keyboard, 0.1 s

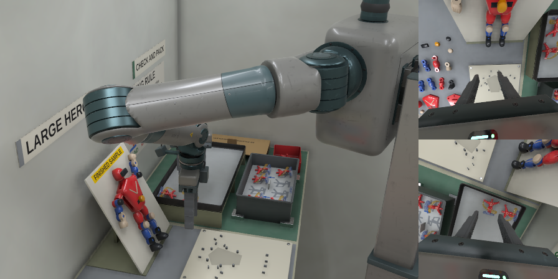R -42 770 1389, 1 100 0, -100 1 3, 58. L -34 756 1135, 0 100 0, 12 0 99, 54. Base. Camera 907, 1 41 91, 100 -2 0

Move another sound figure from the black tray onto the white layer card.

-
